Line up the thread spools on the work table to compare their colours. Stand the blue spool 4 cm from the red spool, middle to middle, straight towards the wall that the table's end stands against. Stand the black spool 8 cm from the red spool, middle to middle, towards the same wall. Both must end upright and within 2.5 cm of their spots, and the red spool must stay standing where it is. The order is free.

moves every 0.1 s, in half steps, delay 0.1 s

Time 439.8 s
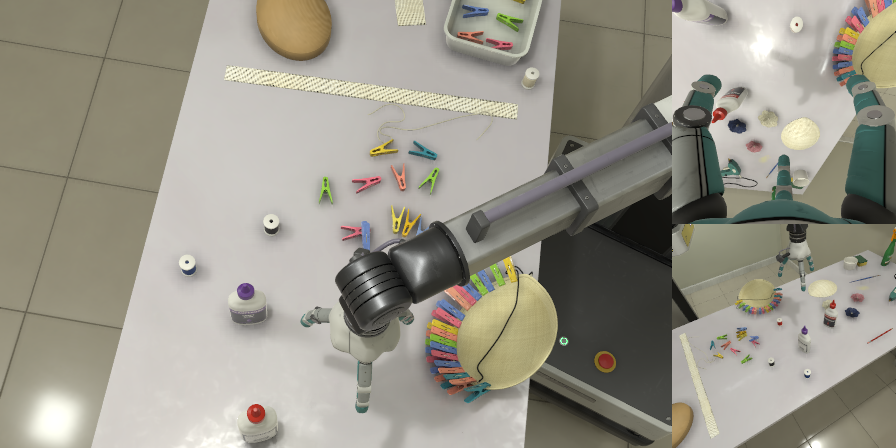C567 R524818340500600500588500453142t500418647i571541647m429541647e547756351

hold
R495500506497508501500t500504500i497498500m503498500
R486500513495520502500t500507500i494497500m506497500
R472498528487538502500t500510500i492495500m508495500
R458498541482554504500t500510500i491495500m509495500
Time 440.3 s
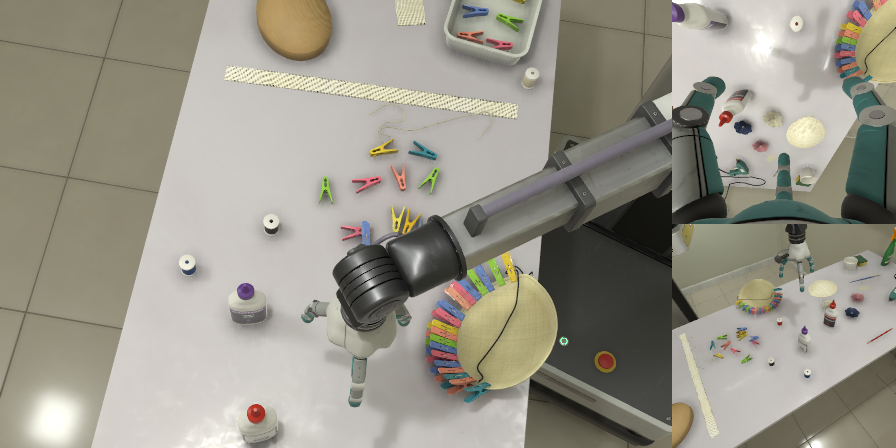C567 R522818342499600497583499445136t500424647i566538647m434538647e546756353

R446496553474572502500t500509500i491495500m509495500
R437492560470584498500t500506500i491495500m509495500
R433488564467588494500t500505500i491495500m509495500
R432484566464588491500t500505500i491495500m509495500
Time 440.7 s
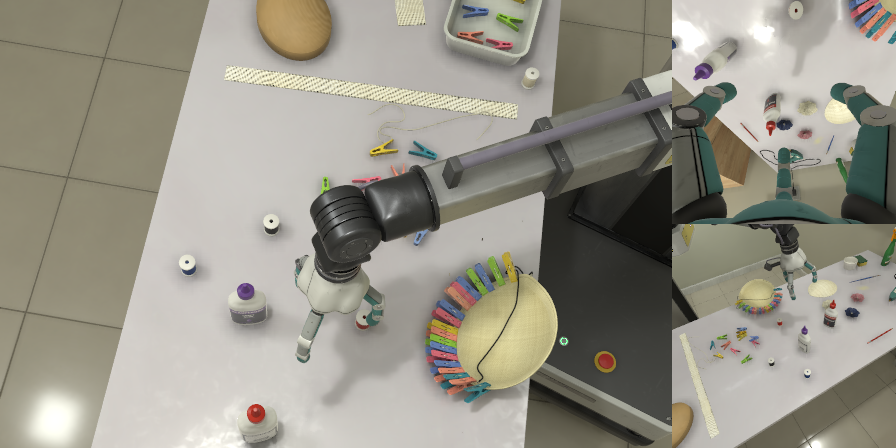C567 R513817351494598483552489415115t500434647i556533647m444533647e540757369

R433480564464588488500t500506500i491495500m509495500
R432478566462586482500t500507500i491494500m509494500
R433476564460584477500t500508500i490494500m510494500
R433472564457582473500t500508500i490494500m510494500
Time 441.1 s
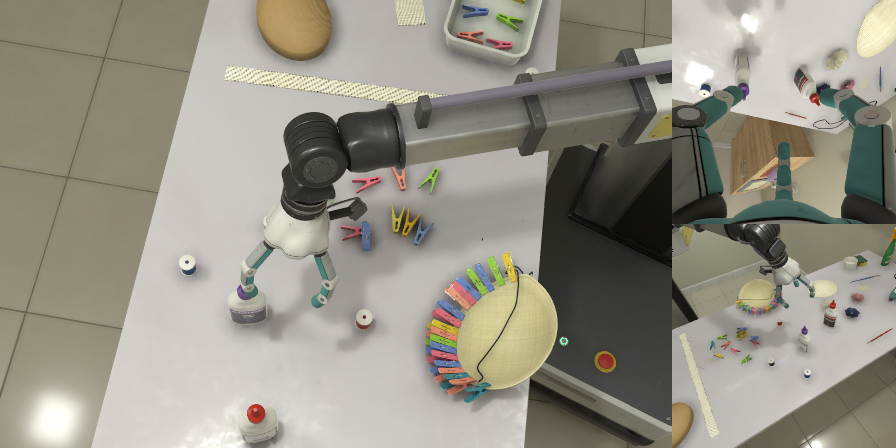C567 R497813365485591462485460410090t500442647i544525647m456525647e532756390

R433470564457580471500t500508500i496498500m504498500
R435466565455576465500t500508500i496498500m504498500
R436464563454574463500t500508500i497498500m503498500
R434462563453570460500t500505500
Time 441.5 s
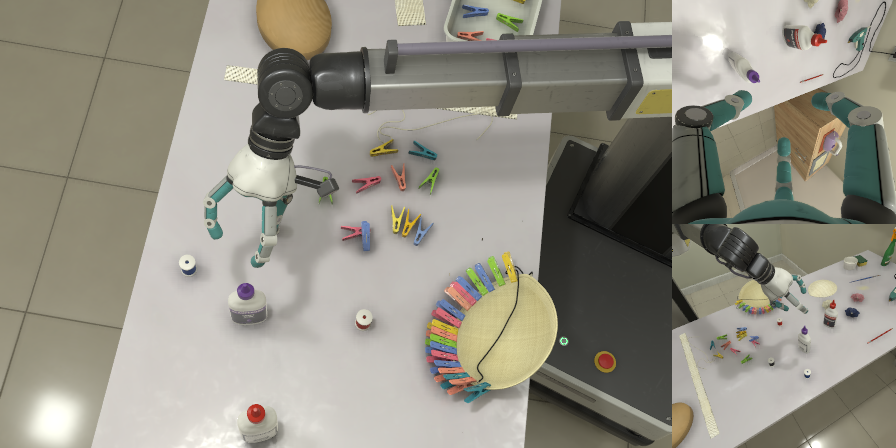C567 R483806378479581445433447449073t500452647i537522647m463522647e522756410

R435460561452566457500t500505500
R435458561450562454500t500502499i497498499m503498499
R442460555453556455500t500508498i490494497m510494497
R450464548459546461500t500501500i499500500m501500500
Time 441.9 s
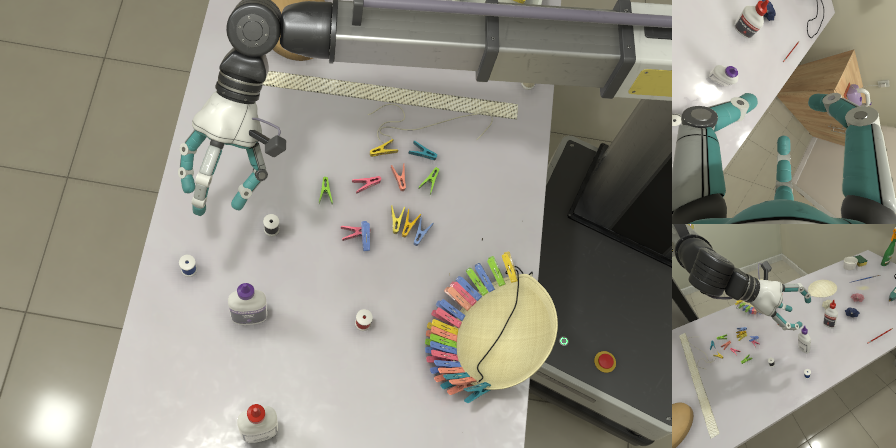C567 R469797390473567431407464503064t500458647i534519647m466519647e512756428

R463472537469534468500t500501501i502502501m498502501
R473478526478522477500t500499501i505503501
R484486514487512486500
R493494505
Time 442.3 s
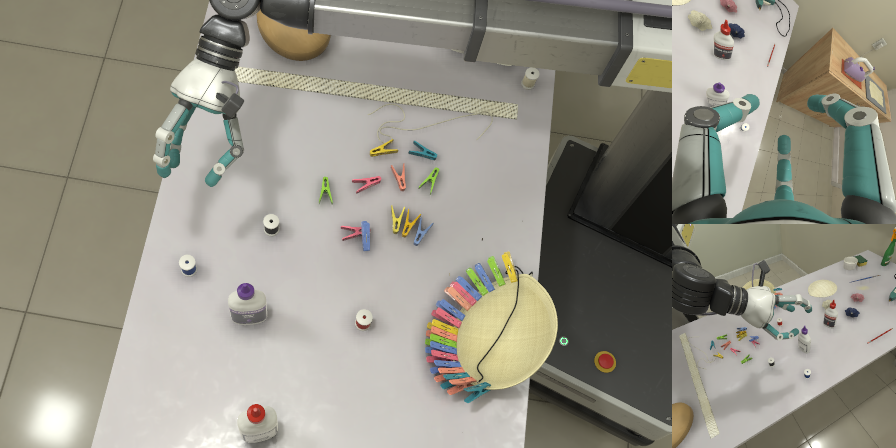C567 R462792397470558424405487528063t500460647i534520647m466520647e506756439

R500498500498502499500
hold
hold
hold
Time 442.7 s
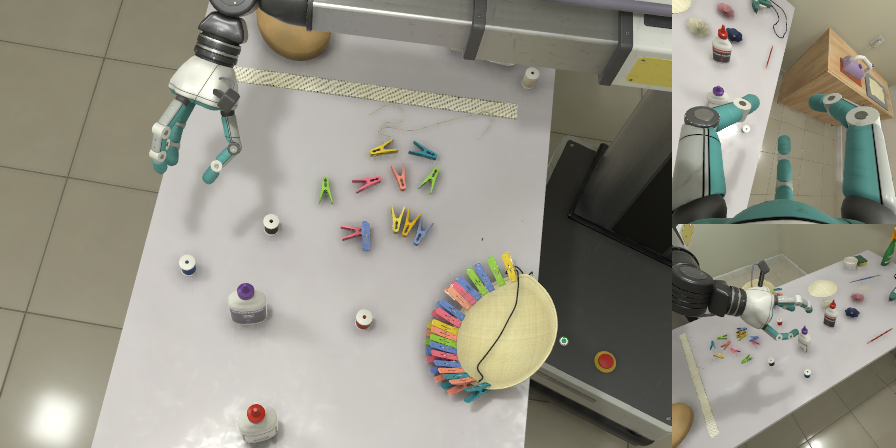C567 R462791397469557424405489530063t500460647i535520647m466520647e505756440

hold
R500506500
R500514500e498514499
R500524500e498524499
R500534500e498532499
R500542500e498542499
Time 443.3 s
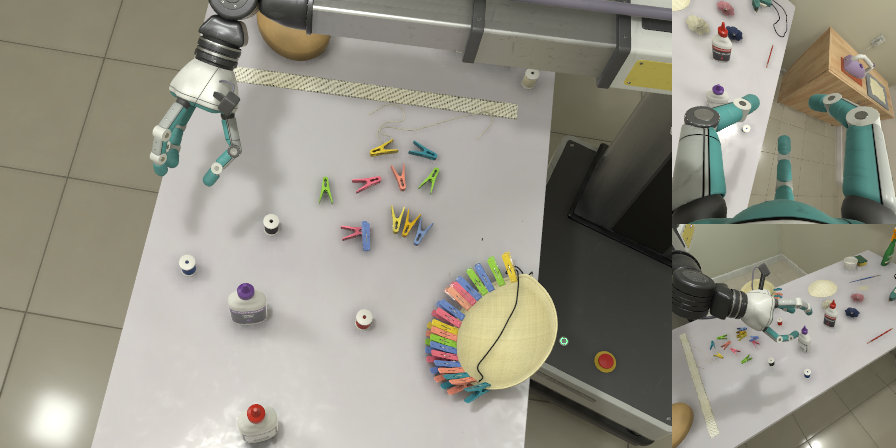C567 R462794397469557424405489530063t500460647i535520647m466520647e505759440

R500552500e498546499
R500558500e497546496
R500560500e497548496
R500558500e497546496
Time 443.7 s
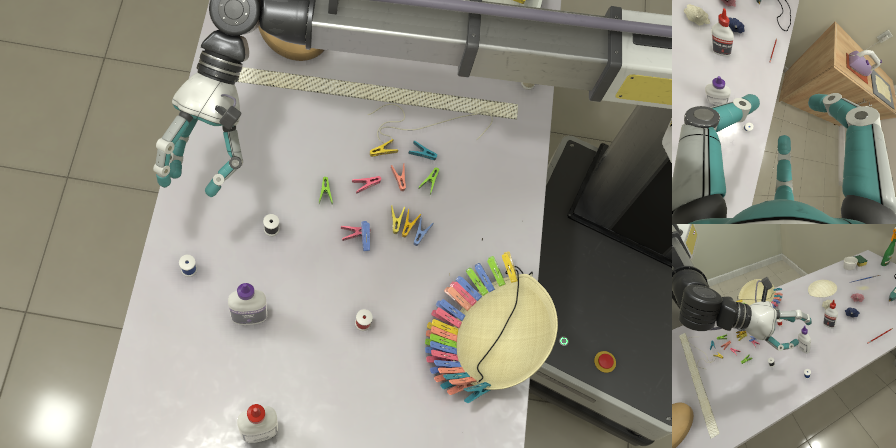C567 R462804397469558424405489530063t500460647i535520647m466520647e505768440

R500554500e498546499
R500554500e498546499
R500554500e498546499
R500554500e498546499
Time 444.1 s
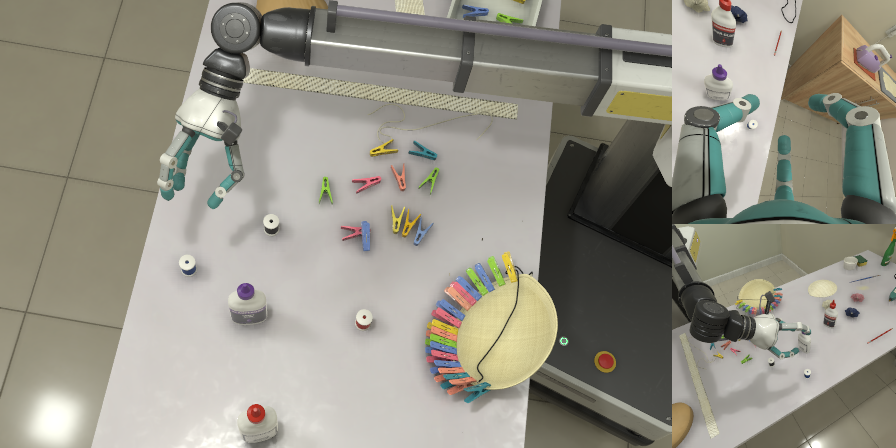C567 R462814397470559425405489530063t500460647i535520647m466520647e505778440

R500554500e498546499
R500554500e498546499
R500554500e498546499
R500552500e498546499
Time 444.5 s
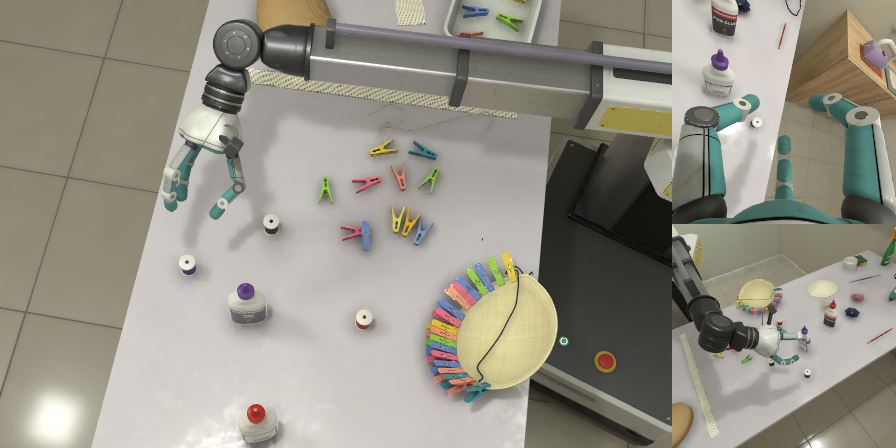C567 R462824397470559425405489530063t500460647i535520647m466520647e505788440

R500552500e500546500
R500554500e498546499
R500554500e498546499
R500554500e499546497
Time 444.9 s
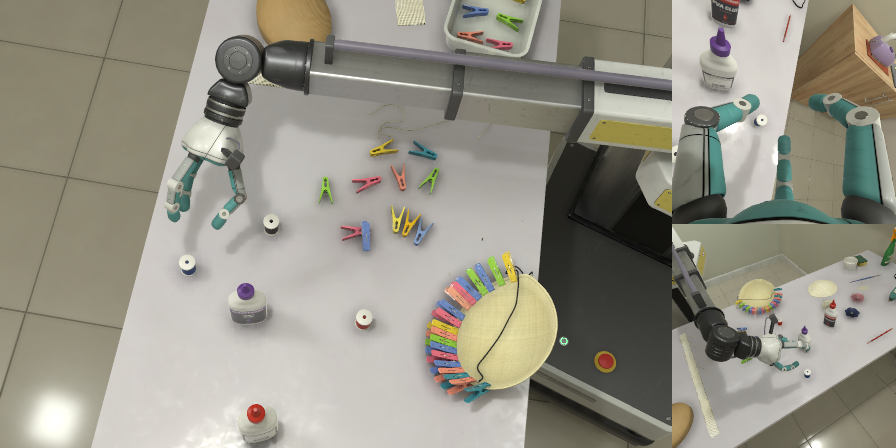C567 R462834397469559425405489530063t500460647i535520647m466520647e505798440

R500554500e498546499
R500552500e500546500
R500552500e500546500
R500552500e500546500
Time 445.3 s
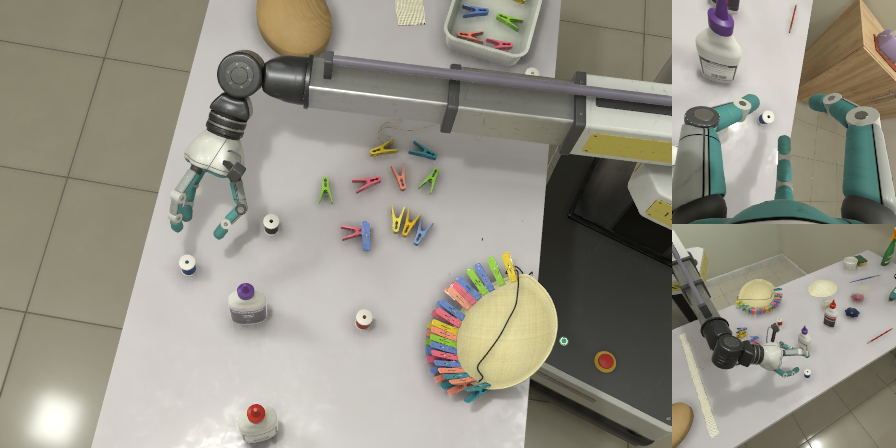C567 R462843397470559425405489530063t500460647i535520647m466520647e505808440

R500552500e500546500
R500548500e500546500
R500540500e501546503
R500530500e501534503
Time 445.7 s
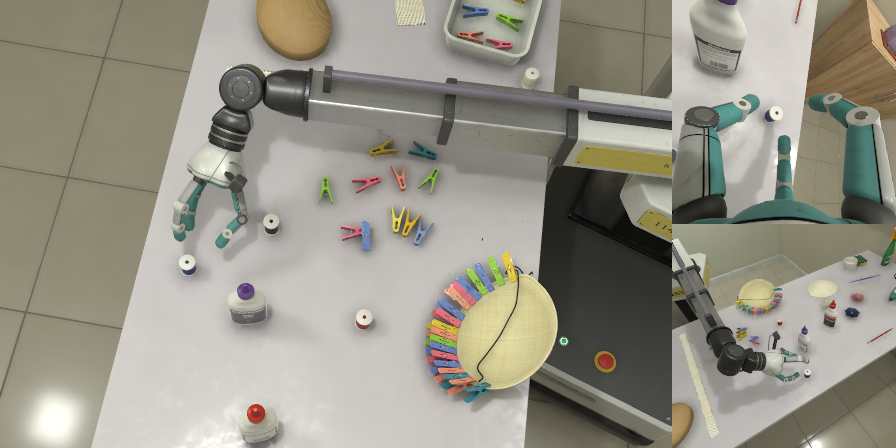C567 R462853397469558425405489530063t500460647i535520647m466520647e505818440

R500516500e500518500
hold
R500500500
hold
hold
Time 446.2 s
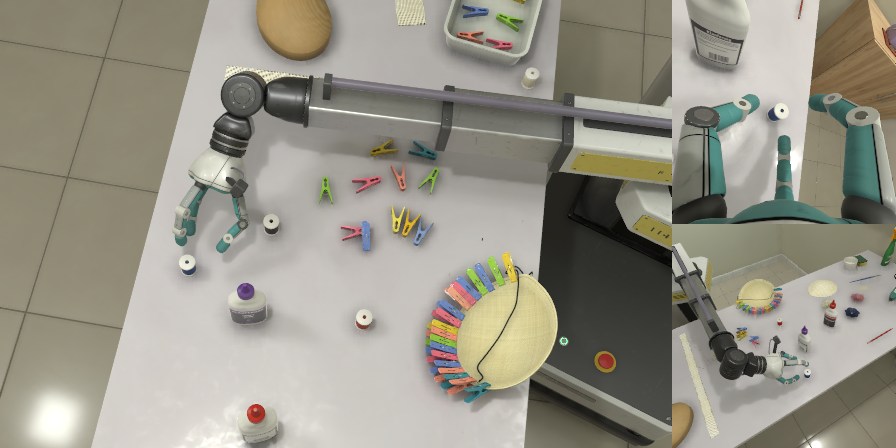C567 R462858397469557424405489530062t500461647i534520647m466520647e505823440

Rt500502500i499499500m501499500
hold
Rt500501500
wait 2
R499504497504496505500t500504500i497499500m504498500
R497510494510492507500t500506500i496498500m505497500
R490518488516486513500i496498500m505497500
R487524486521482516500t500503500i496497500
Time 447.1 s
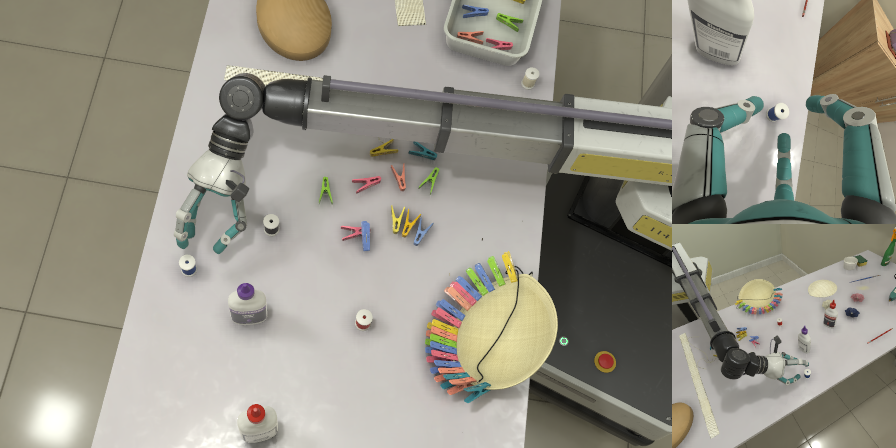C567 R461859397470559425405484526053t500466647i531518647m470517647e505823439

R486528484526480516500t500504499i495497499m505497498
R486530484527480514500t500501500i498499500m501500500
R486530484526482511500
R487528482525484508500
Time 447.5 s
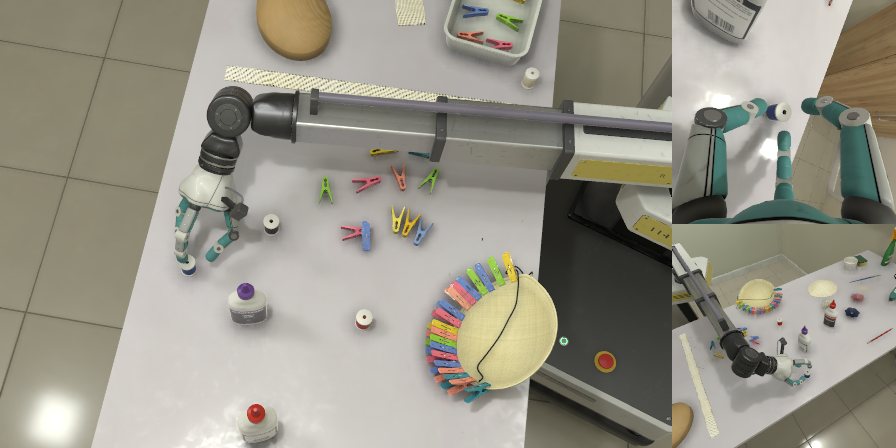C567 R458865394473569433405471508046t500469647i527516646m474515646e500823433

R490526484521488504500m499500500
R491522486518492500500
R494516490513496500500
R497512494510498498500
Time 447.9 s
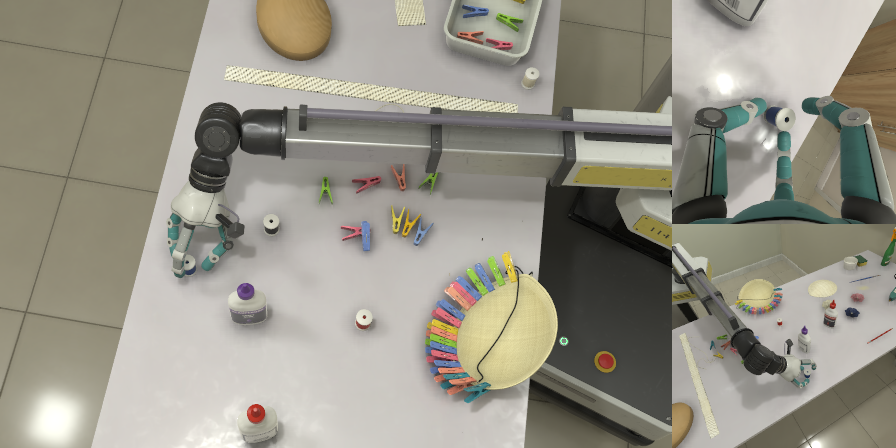C567 R456870391476577441405468497047t500469647i528516646m473516647e496823426

hold
hold
R501500498
hold
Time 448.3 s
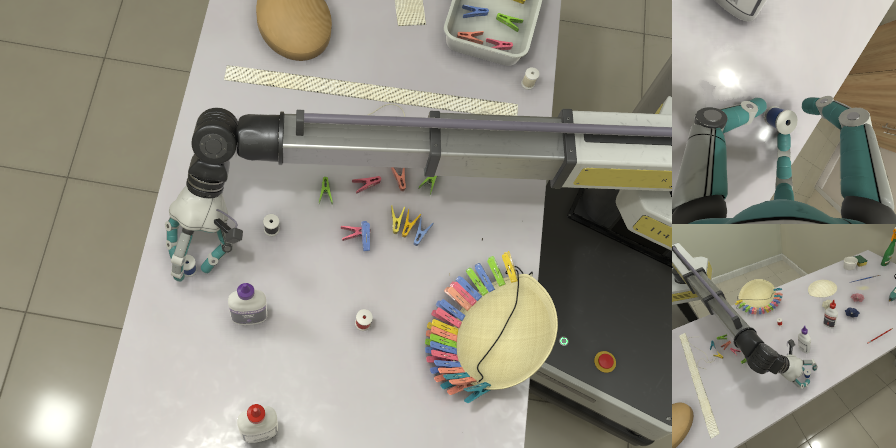C567 R456871390477579443405469495047t500469647i528516646m473516647e495823424

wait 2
Rt500505502i495497500m504498501
hold
Rt500507501i495497500m504498501
Rt500510499i497498500m504498501
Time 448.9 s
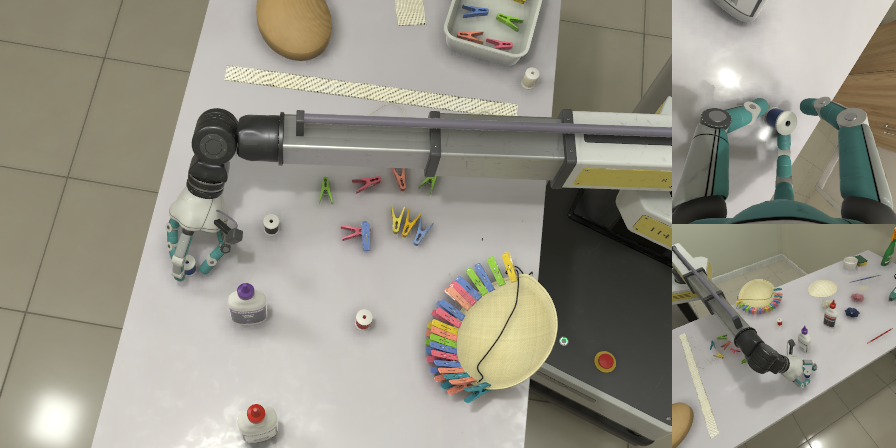C567 R456871390477579443405469495041t500472648i524514647m475515647e495823424

Rt500510498m504498501
Rt500508498m504498501
Rt500504499m504497501
Rm504497501
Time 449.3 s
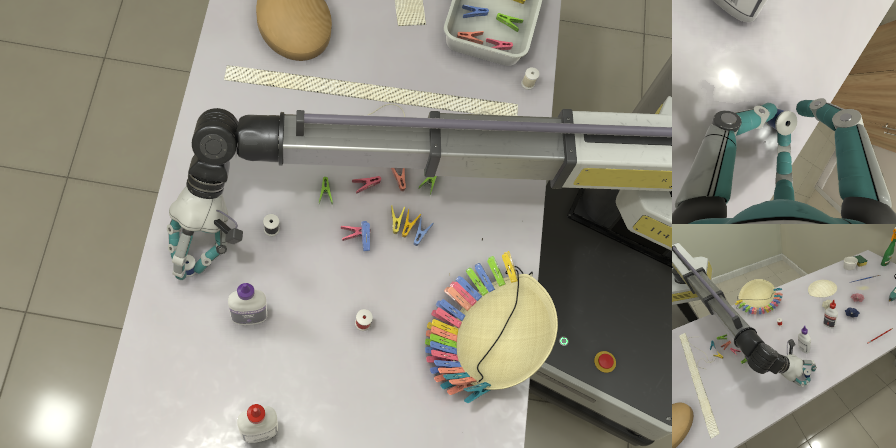C567 R456871390477579443405469495028t500483647i522512647m479512649e495823424

Rm505497500
Rm506497499
Rm507496498
Rm507496498
